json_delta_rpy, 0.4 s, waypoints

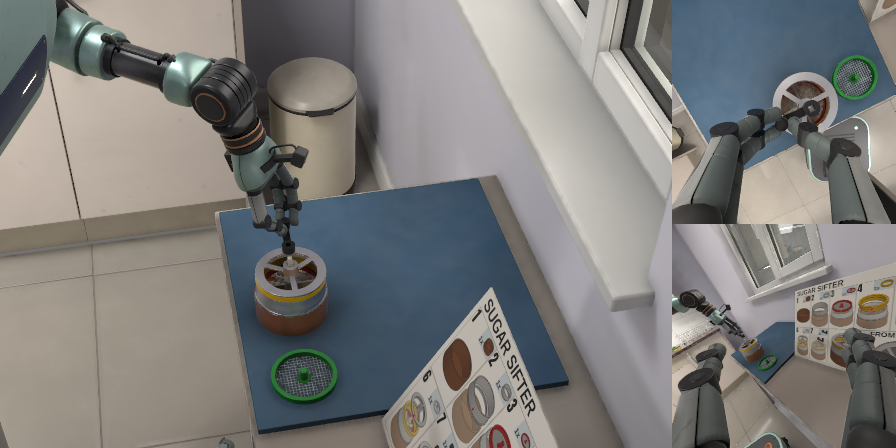R 451 -190 245, 34 94 -7, 88 -34 -34, 126, tips 0 -75 146, 12 74 147, -12 74 147. L 335 322 162, 31 0 -95, -15 -99 -5, 5, tips 0 12 145, 12 -10 146, -12 -10 146. Camera 648 -853 1266, -14 72 -67, 98 19 0

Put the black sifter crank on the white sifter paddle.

{"right": {"position": {"x": -0.3, "y": 0.5, "z": 0.3}, "rotation": {"roll": 0.0, "pitch": -0.1, "yaw": 0.0}}, "left": {"position": {"x": -0.4, "y": 0.0, "z": -3.1}, "rotation": {"roll": 0.0, "pitch": -0.1, "yaw": 0.1}, "grip": 0.00, "thumb": {"thumb_x": 0.0, "thumb_y": -2.1, "thumb_z": -0.6}, "index": {"index_x": 0.0, "index_y": 2.4, "index_z": -0.9}, "middle": {"middle_x": 0.0, "middle_y": 2.5, "middle_z": -0.9}}}
